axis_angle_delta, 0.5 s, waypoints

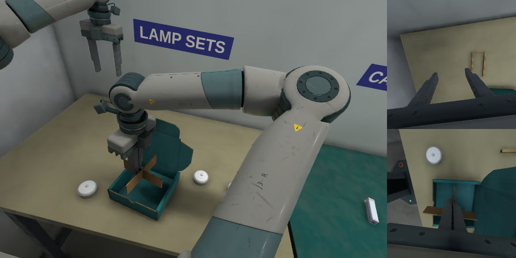R 422 -58 112, 0 2 -100, 96 -28 -1, 2. L 741 181 247, 0 0 -100, 0 -100 0, 74. Camera 85 -230 585, 77 5 -63, 17 -98 13

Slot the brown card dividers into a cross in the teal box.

right position: 0.5 -0.2 -2.0; rotation: -0.27 -0.10 0.96 5.6; gripper: 0.0
left position: 0.0 0.0 0.1; rotation: -0.93 0.28 -0.23 0.1
